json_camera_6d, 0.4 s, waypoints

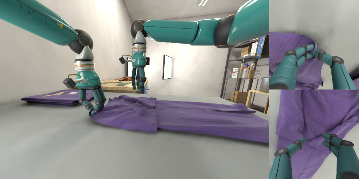R 18 -7 404, -1 98 20, -24 -19 95, 46, tips 0 -32 146, 12 31 147, -12 31 147. L -155 78 339, 7 97 23, -96 0 27, 0, tips 0 5 142, 12 -7 144, -12 -7 144. Base. Head -28 10. Camera 167, 0 -98 -17
{"right": {"position": [0.018, -0.007, 0.404], "rotation": [-0.970, 0.039, -0.239, -0.242, -0.193, 0.951], "gripper": 0.046, "thumb": [0.000, -0.032, 0.146], "index": [0.012, 0.031, 0.147], "middle": [-0.012, 0.031, 0.147]}, "left": {"position": [-0.155, 0.078, 0.339], "rotation": [-0.264, 0.238, -0.935, -0.962, 0.004, 0.273], "gripper": 0.000, "thumb": [0.000, 0.005, 0.142], "index": [0.012, -0.007, 0.144], "middle": [-0.012, -0.007, 0.144]}, "base": [0.000, 0.000, 0.000], "head": [-0.489, 0.176]}

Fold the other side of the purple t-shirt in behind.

{"right": {"position": [0.038, -0.003, 0.375], "rotation": [-0.996, 0.017, -0.088, -0.090, -0.178, 0.980], "gripper": 0.046, "thumb": [0.000, -0.032, 0.146], "index": [0.012, 0.031, 0.147], "middle": [-0.012, 0.031, 0.147]}, "left": {"position": [-0.155, 0.078, 0.339], "rotation": [-0.264, 0.238, -0.935, -0.962, 0.003, 0.273], "gripper": 0.000, "thumb": [0.000, -0.018, 0.127], "index": [0.012, 0.013, 0.134], "middle": [-0.012, 0.013, 0.134]}, "base": [0.000, 0.000, 0.000], "head": [-0.487, 0.176]}
